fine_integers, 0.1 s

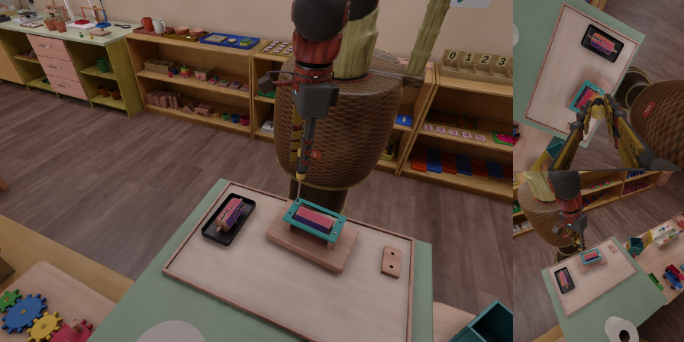R 384 31 938, -1 0 -100, -85 -52 1, 24. Camera 853 170 1312, -67 -36 -65, -47 88 0
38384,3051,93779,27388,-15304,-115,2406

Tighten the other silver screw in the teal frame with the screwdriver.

38436,3225,93736,30454,-7420,-105,1526
